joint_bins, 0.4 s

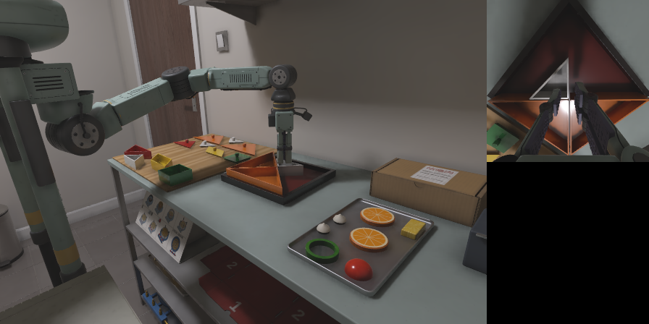R joints -6 106 93 80 73 90 -24, 704 -337 79, -1 0 -100, -77 -64 1, 24. Torso joints 619. Base. Camera -12 -836 369, 68 65 -33, 67 -74 -6

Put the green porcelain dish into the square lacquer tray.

78 132 105 194 124 129 149 51 127 128 128 128
